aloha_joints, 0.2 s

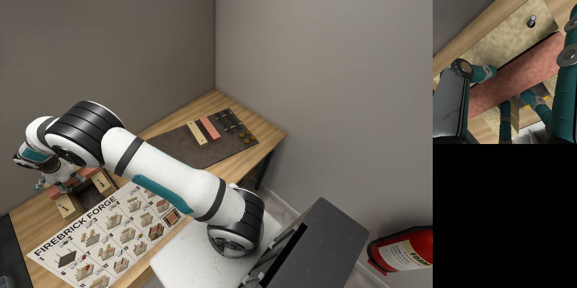R joints -28 50 78 -11 39 -145, 693 297 161, 25 0 -97, -97 0 -25, 52, tips 0 -33 146, 110 -37 131, 19 29 146, -19 29 146, -111 -37 131. Torso joints 781. Base. Camera -4 136 899, 43 -43 -79, -70 -71 0
[-0.481, 0.877, 1.356, -0.187, 0.688, -2.533, 0.33, 0.000, -0.033, 0.146, 0.110, -0.037, 0.131, 0.019, 0.029, 0.146, -0.019, 0.029, 0.146, -0.111, -0.037, 0.131, 0.781, 0.000, 0.000, 0.000]

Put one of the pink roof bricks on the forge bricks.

[-0.482, 0.862, 1.363, -0.186, 0.695, -2.533, 0.33, 0.000, -0.033, 0.146, 0.112, -0.037, 0.131, 0.018, 0.028, 0.146, -0.020, 0.028, 0.146, -0.111, -0.037, 0.131, 0.781, 0.000, 0.000, 0.000]
